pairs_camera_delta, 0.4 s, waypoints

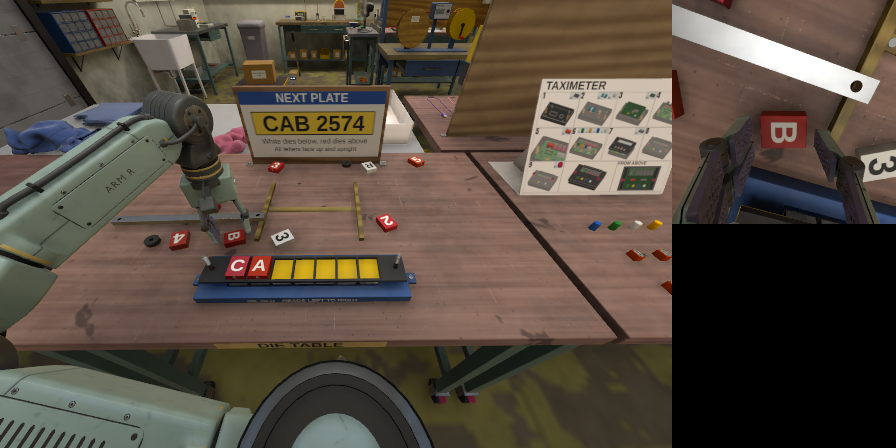R -240 12 527, 0 71 70, 94 -23 24, 56. Base. Head 0 45. Camera 421, 0 -71 -71

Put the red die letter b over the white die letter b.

position x=+0 y=+9 z=+8 grip=-21 | base forward=+0 left=+0 turn_left=+0.0
